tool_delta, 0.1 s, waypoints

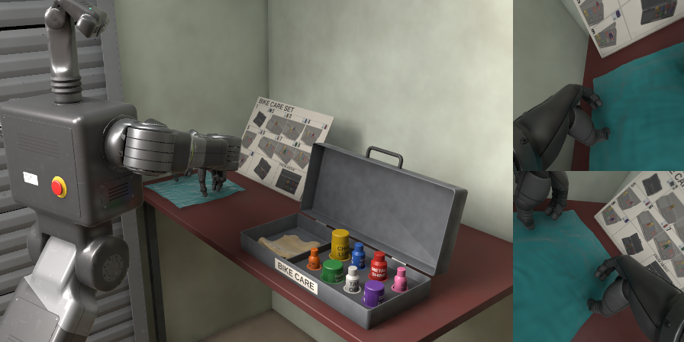R -171 710 1777, 0 100 0, 53 0 85, 46, tips 15 16 124, 24 77 125, 6 78 126, -10 40 66, -21 39 59. L -288 710 1927, 0 100 0, -53 0 -85, 46, tips 15 -17 124, 23 -77 125, 7 -78 125, -10 -40 66, -21 -39 59. Base. Camera 736, -1 34 94, 100 2 0

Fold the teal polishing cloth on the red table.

R500501510500500500501t500500500r500500501l499500500 L500498510500500500501t500500500i500500500m500500500r500500499l501500500 B500500500
